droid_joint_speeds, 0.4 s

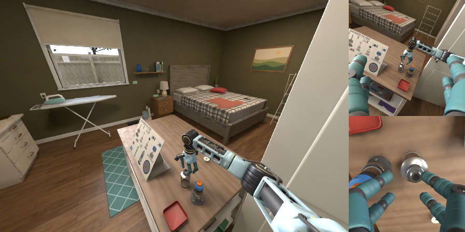R joints 52 44 -47 78 61 -96 24, 543 -322 954, 1 0 -100, 100 -3 1, 40, tips 19 -28 131, 19 28 131, -19 28 131, -19 -28 131. L joints 40 48 17 128 -69 85 -76, 379 183 1380, 41 -87 -27, -83 -48 28, 112, tips 19 66 131, 19 -66 131, -19 -66 131, -19 66 131. Torso joints 783. Base. Camera 138 -39 1517, 82 -39 -42, -43 -90 0

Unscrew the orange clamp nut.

[-0.42, 0.28, 0.38, 0.64, 0.07, -0.19, 2.27, 0.64, 0.000, 0.000, 0.000, 0.000, 0.000, 0.000, 0.000, 0.000, 0.000, 0.000, 0.000, 0.000, 0.00, 0.00, 0.00, -0.01, 0.00, 0.00, 0.00, 0.00, 0.000, 0.000, 0.000, 0.000, 0.000, 0.000, 0.000, 0.000, 0.000, 0.000, 0.000, 0.000, -0.001, 0.000, 0.000, 0.000]
